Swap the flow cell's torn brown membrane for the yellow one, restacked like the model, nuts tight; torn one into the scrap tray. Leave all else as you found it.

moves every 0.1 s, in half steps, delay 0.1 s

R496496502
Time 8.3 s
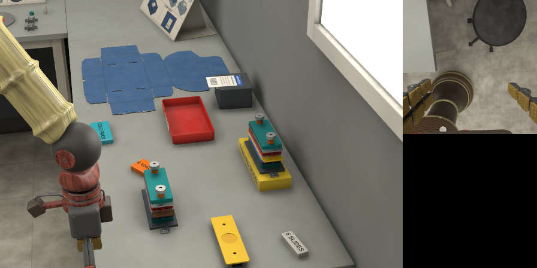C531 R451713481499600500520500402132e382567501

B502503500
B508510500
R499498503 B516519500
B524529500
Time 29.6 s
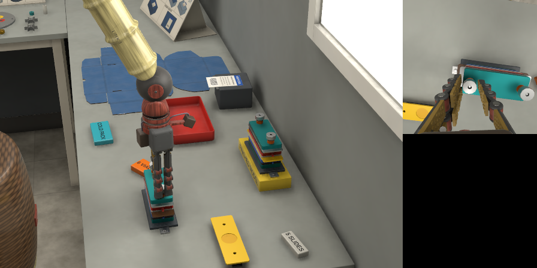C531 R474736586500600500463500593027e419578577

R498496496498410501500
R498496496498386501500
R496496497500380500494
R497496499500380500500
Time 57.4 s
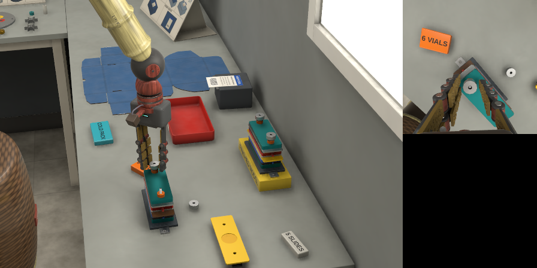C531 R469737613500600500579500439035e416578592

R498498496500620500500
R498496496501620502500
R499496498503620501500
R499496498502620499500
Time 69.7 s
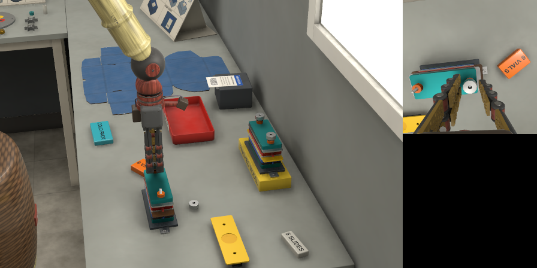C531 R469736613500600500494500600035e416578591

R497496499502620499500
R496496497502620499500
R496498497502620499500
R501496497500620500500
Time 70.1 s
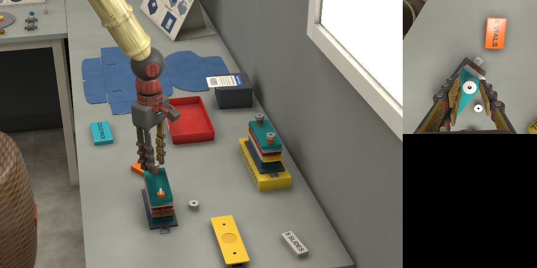C531 R468736613500600500576500565035e415578591

R499496498501620502500
R499496498503620501500
R498498496502620499500
R498498496500620500500
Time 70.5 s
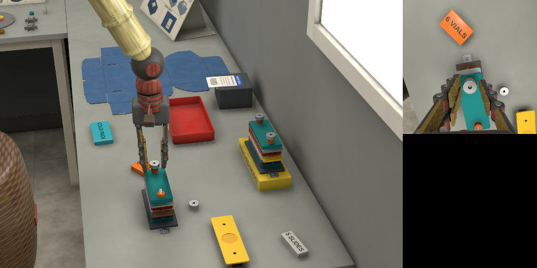C531 R469736613500600500600500497035e415578591

R499496498500620500500
R499496498500620500500
R499496498502620499500
R496498497503620501500
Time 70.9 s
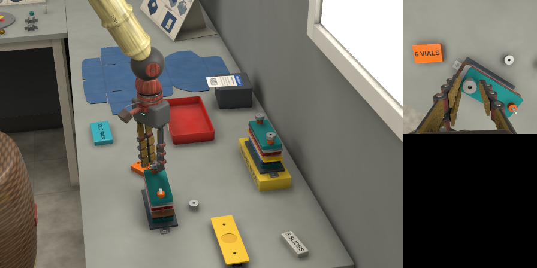C531 R469736613500600500565499424035e415578592

R496498497503620501500
R499496498500620500500
R499496498500620500500
R499496498502620499500
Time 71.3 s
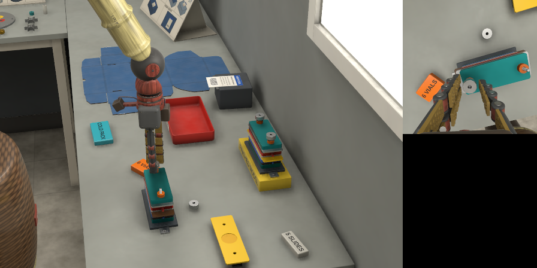C531 R469736613500600500487500401035e415578591

R496498497502620499500
R498496496502620499500
R499496498501620502500
R499496498503620501500
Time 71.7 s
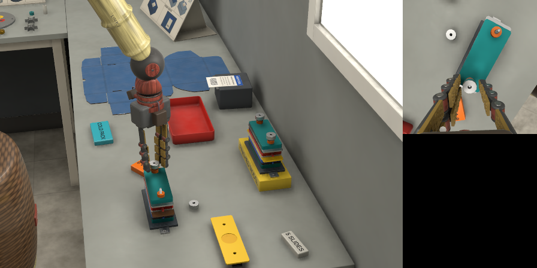C531 R469736613500600500418500443035e415578591

R499498498502620499500
R496498497500618500500
R497496499500618500485
R499496498500620500500
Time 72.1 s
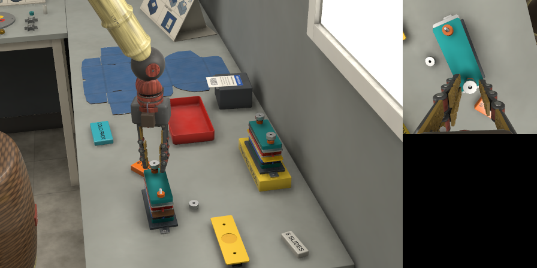C531 R469736613500600500403500522035e416579591

R499496498502612499500
R498498496502574499500
R496498497500524500500
R498498496500460500500
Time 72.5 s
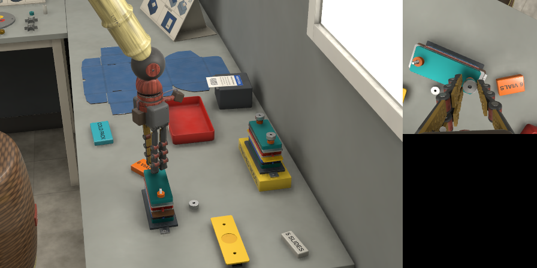C531 R469736613500600500442500581025e415578591

R498496496500410500500
R498496496500384500494
R498496496499378498500
R499496498499380498500
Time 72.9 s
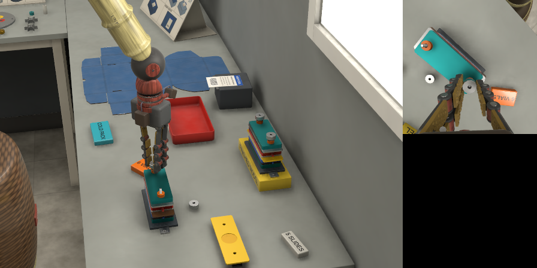C531 R469736613500600500407500536024e415578591

R499496498499380498500
R499496498497380499500
R499496498498380501500
R499496498500380500500
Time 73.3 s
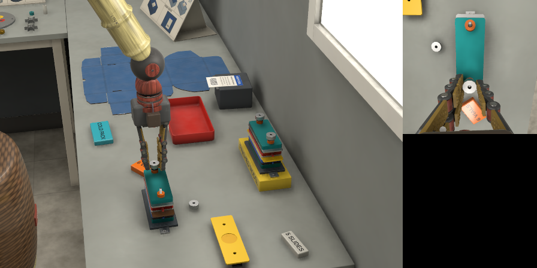C531 R469736613500600500407500464024e415578591

R499496498500380500500
R499496498500380500500
R499496498500380500500
R499496498499380498500
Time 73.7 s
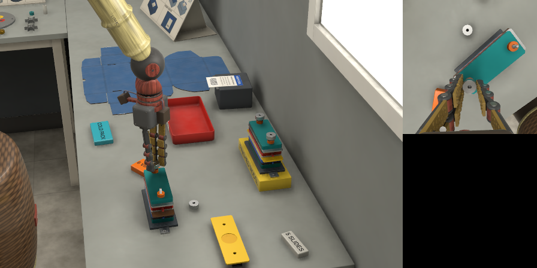C531 R469736613500600500464500407024e415578591

R499496498499380498500
R499496498497380499500
R497496499498380501500
R497496499497380499500
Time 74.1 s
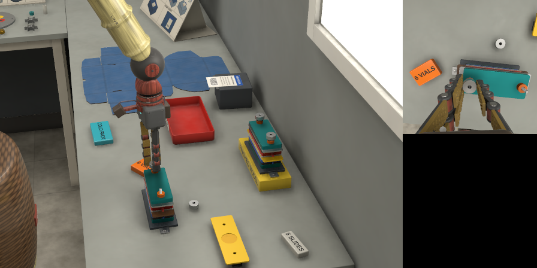C531 R469736612500600500545500411024e415578591

R497496499499380498500
R497496499499380498500
R497496499500380500500
R497496499500380500500
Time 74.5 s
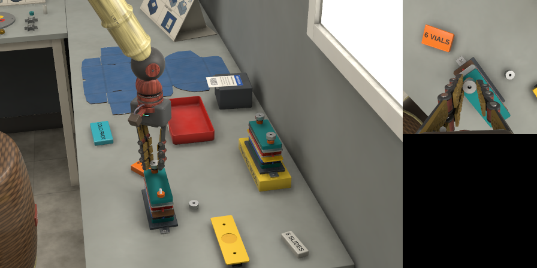C531 R469736613500600500596500473024e415578591

R497496499499380498500
R497496499499380498500
R496496497499380498500
R496496497500380500500
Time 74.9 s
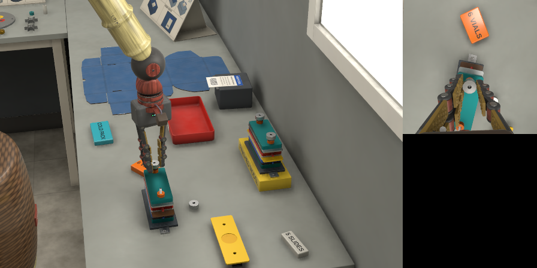C531 R469736613500600500585500553024e415578591

R496496497500380500510
R496496497500380500500
R496496497499386498500
R496496497499426498500
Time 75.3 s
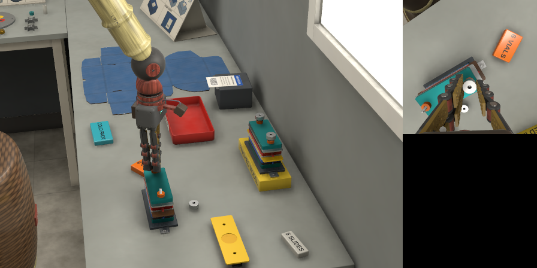C531 R469736613500600500517500598024e415578591

R498496496500468500500
hold
hold
hold
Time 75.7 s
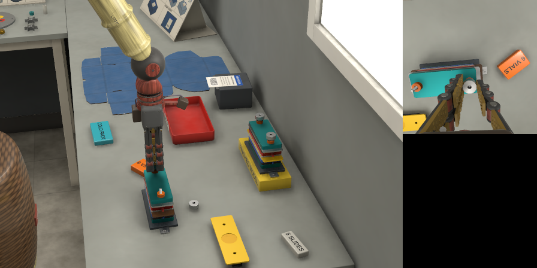C531 R469736613500600500484500599027e415578591

hold
hold
R497498499500548500500
R497498499500594500500
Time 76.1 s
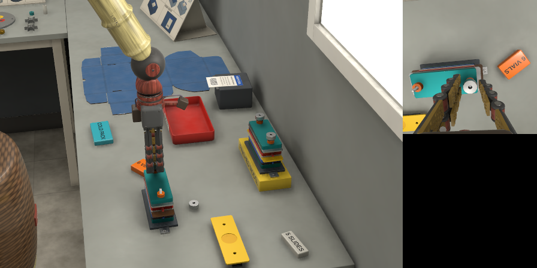C531 R469736613500600500484500599035e415578591

R499496498500618500500
R499496498500620500500
R499496498502620499500
R498498496502620499500
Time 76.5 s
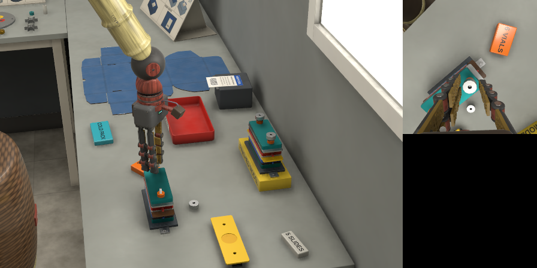C531 R469736613500600500553500585035e415578591

R498496496502620499500
R499496498500620500500
R497496499501620502500
R499498498503620501500
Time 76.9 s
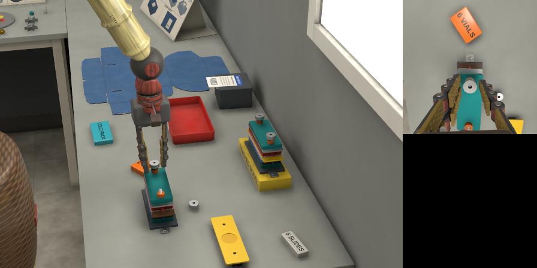C531 R469736613500600500598500518035e415578591

R498498496502620499500
R498496496500620500500
R497496499500620500500
R499496498502620499500
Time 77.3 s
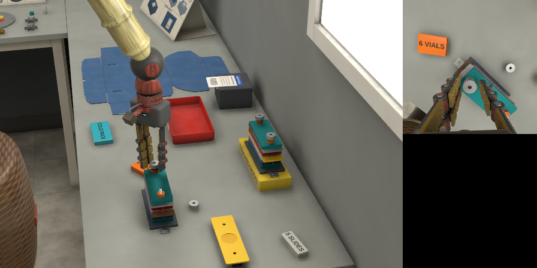C531 R469736613500600500579500439035e415578591

R499498498502618499500
R498496496503620501500
R499496498501620502500
R499496498501620502500
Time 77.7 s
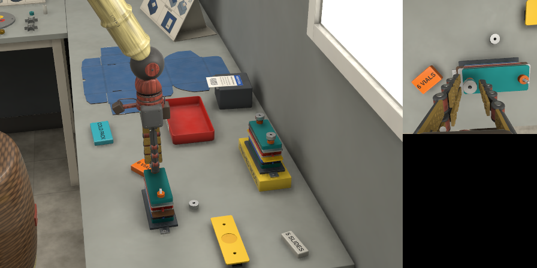C531 R469736613500600500508500400035e415578591

R497498499500620500500
R496498497502620499500
R498496496502620499500
R498496496502620499500
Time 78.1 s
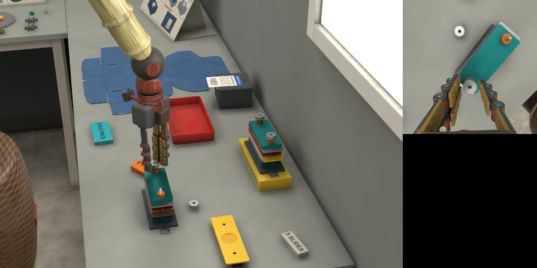C531 R469736613500600500424500435035e415578591

R499496498500620500500
R497498499500620500500
R499496498502620499500
R499498498502618499485
